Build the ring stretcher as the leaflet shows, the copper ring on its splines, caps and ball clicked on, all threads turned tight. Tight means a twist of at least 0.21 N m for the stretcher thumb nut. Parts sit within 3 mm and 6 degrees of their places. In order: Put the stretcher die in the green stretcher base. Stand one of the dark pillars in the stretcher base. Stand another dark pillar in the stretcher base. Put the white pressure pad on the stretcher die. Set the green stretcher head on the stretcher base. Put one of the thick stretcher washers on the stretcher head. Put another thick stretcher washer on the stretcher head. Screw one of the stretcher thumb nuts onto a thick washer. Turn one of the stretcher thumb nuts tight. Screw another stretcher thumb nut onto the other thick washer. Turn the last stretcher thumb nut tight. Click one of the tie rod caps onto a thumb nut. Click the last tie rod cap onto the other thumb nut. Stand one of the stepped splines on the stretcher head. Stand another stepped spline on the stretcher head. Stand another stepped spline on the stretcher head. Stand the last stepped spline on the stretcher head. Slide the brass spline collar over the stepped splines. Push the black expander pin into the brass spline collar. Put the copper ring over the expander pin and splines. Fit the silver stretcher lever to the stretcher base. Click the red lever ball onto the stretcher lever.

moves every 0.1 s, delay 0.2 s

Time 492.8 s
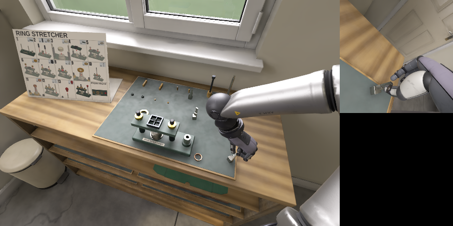C549 R553621308500600500587500452005t513526605i513552605m506536563r492533555e574532278 E488549

R499500499t499506500i500495500
R499501499
Rt500506500i501495500
Rt500506500i501494500
Rt500505500
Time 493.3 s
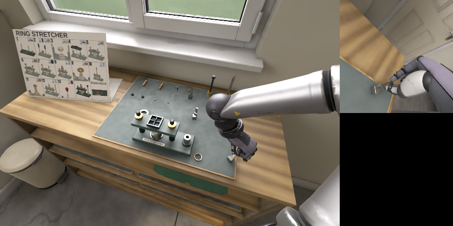C549 R553621308500600500587500452000t512531605i513548606m506536563r492533555e574532278 E488549

Rt500503499i500497499
Rt501506497i501493497m500500498r500501499
Rt501507497i501494497m500500497r500500498
Ri500496498r500500497
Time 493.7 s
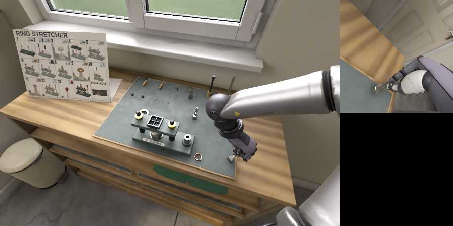C549 R553621308500600500587500452000t512532605i514546606m506536563r492533555e574532278 E488549

Ri500498498m500500497
hold
R499498500i500498498m500500497r500501498
R498489500
R496478501500499500500
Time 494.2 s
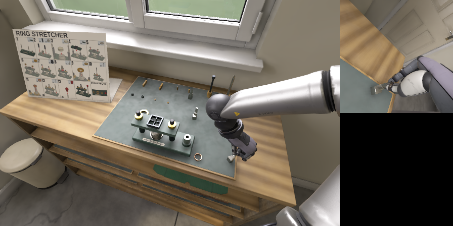C549 R553621308500600500587500452000t512531605i514544606m506537558r492534552e574532278 E488549

R491463502500497500500
R485453504500495500500
R476448507500492500500
R467447510500489500500
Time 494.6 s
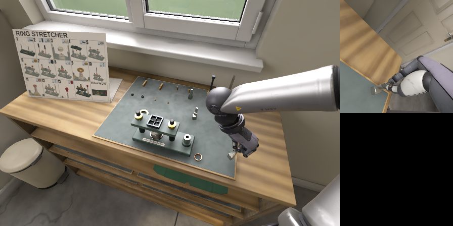C549 R552614309500600500588500453000t512531605i514544606m506537557r492535550e574531276 E488549

R460451513500486500500
R454456515500484500500
R450462516500483500500
R447467517500482500500
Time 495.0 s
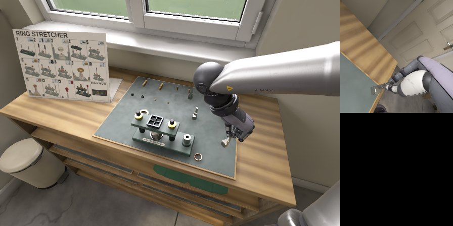C549 R542598312500600500593500464000t512531605i514544606m506536557r492535550e569525272 E488549

R445472517500481500500
R444476518500480500500
R443481518500480500500
R442485518500480500500
